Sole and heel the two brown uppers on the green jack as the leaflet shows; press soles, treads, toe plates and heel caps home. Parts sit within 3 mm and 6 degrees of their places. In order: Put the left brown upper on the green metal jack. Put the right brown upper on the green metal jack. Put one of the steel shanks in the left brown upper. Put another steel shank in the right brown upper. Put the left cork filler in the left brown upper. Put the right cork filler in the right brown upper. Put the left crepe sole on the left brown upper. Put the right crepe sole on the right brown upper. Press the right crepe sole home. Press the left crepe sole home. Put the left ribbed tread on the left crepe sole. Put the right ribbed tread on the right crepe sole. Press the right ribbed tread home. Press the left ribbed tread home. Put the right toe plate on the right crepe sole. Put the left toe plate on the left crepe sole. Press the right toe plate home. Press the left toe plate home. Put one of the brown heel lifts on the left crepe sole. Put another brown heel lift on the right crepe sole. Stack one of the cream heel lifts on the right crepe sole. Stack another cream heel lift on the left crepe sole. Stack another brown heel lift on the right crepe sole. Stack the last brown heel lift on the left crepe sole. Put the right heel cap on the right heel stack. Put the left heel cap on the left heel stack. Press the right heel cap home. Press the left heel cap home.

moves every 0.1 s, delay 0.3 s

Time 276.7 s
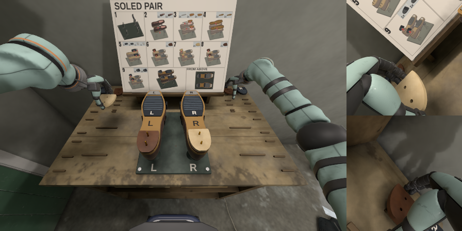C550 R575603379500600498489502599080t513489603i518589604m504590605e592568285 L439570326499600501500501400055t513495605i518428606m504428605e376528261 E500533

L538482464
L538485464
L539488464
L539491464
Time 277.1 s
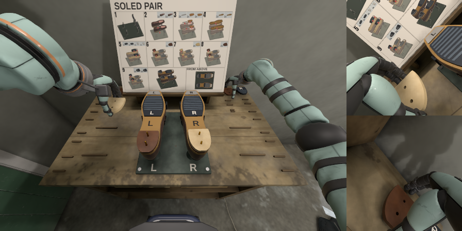C550 R575604380500600500489500599080t513489603i518589604m504590605e591569285 L455561311500600501499501400055t513495605i518428606m504428605e382521266 E500533

L535497465
L529503469
L519507479
L509509489
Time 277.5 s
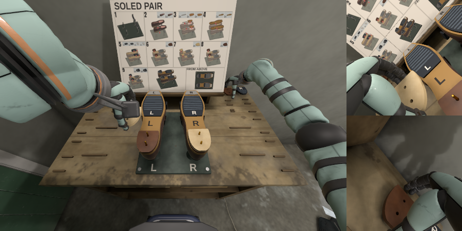C550 R575604380500600500489500599080t513489603i518589604m504590605e591569285 L471556296500600501499501400055t513495605i518428606m504428605e396509273 E500533

L502506495
L500502498
hold
Lt502486500
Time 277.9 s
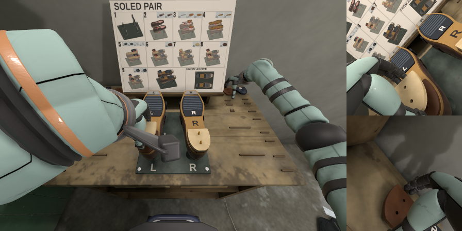C550 R574604380499600500489500599080t513489603i518589604m504590605e591569285 L480560287500600500499500400055t513495605i518428606m504428605e407503277 E500533

hold
hold
hold
hold
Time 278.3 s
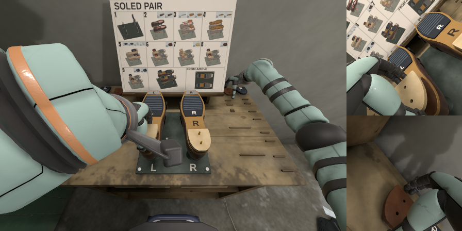C550 R575604380499600500489500599080t513489603i518589604m504590605e591569285 L480560286500600500499500400055t513495605i518428606m504428605e408503277 E500533

Lt500485499
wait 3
Rt500506501i500496501m500498500 L499501499
Rt500510501i500491501m500495500 L499504500500500499500
Rt500509501m500495500 L499505499
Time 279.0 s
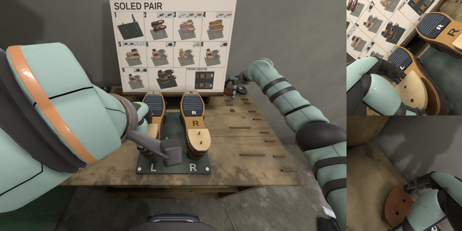C550 R575604380499600500489500599080t513489603i518589604m504590605e591569285 L480560286500600500499500400055t514495605i518428606m504428605e408503277 E500533

Rm500495500 L499504499
Rm500495500 L499502499
Rm500495500
R499498499500503500500m500496500 Lt499486499
